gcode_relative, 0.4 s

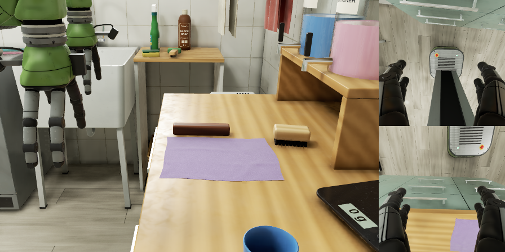R 338 -300 111, 1 -1 -100, 0 100 -1, 126, tips 18 -74 147, 18 74 147, -18 74 147, -18 -74 147. L 305 72 109, 1 -1 -100, 0 -100 1, 126, tips 18 74 147, 18 -74 147, -18 -74 147, -18 74 147. Base. Camera 509 -828 338, 7 93 -37, 100 -7 1

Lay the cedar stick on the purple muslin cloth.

T1 G91 G1 X4.5 Y-4.3 Z-3.3 A0.2 B0.3 C0.0 S126.1
T2 G91 G1 X5.3 Y-3.9 Z-1.3 A0.2 B0.3 C0.0 S126.1
M100 (base) 75.9 -61.6 -4.0
